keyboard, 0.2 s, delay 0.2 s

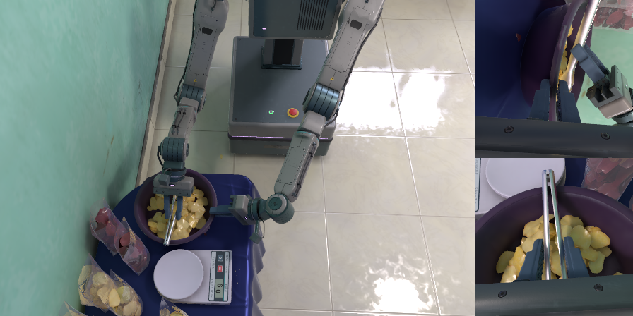R -207 1172 476, -7 73 -68, -99 0 11, 24. L -79 1171 486, -91 40 12, -39 -92 8, 9. Camera 1239, -1 87 50, 100 1 0

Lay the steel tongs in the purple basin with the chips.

R> r1 z7 L> x2
